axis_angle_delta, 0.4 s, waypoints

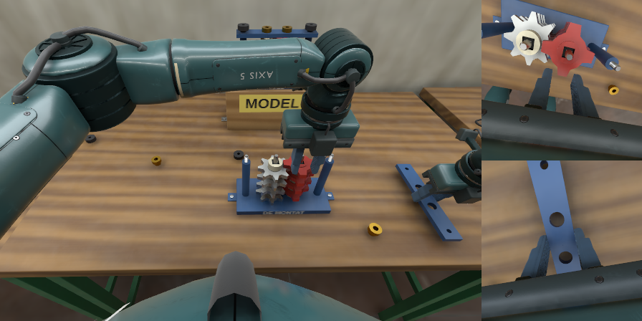R 418 -445 32, 25 0 -97, -1 -100 0, 36. L 412 -133 149, 4 0 -100, 0 -100 0, 28. Base. Camera 110 -2 479, 70 -1 -72, -2 -100 0

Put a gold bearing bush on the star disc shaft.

right position: 0.5 5.0 7.4; rotation: 0.00 0.00 1.00 14.9; gripper: 0.0
left position: 3.7 5.1 3.7; rotation: -0.01 -1.00 0.00 3.2; gripper: 4.2
base: 0.0 0.0 0.0
